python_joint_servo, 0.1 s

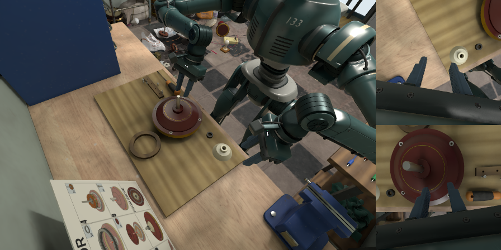R joints 74 33 -76 120 -117 94 72, 428 -72 126, 33 8 -94, 18 -98 -2, 34. L joints 64 66 -49 117 -95 91 7, 443 270 187, 26 -21 -94, -63 -78 0, 44. Torso joints 438. Base. Camera 750 355 667, -38 -43 -82, -82 57 8
right.servo_j([1.298, 0.573, -1.319, 2.094, -2.048, 1.649, 1.255])
right.gripper.move(0.034)
left.servo_j([1.114, 1.149, -0.853, 2.039, -1.651, 1.580, 0.128])
left.gripper.move(0.044)
torso.move(0.438)
base.move(0.000, 0.000, 0.000)

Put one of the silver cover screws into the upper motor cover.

right.servo_j([1.277, 0.699, -1.287, 2.098, -1.961, 1.644, 1.171])
right.gripper.move(0.024)
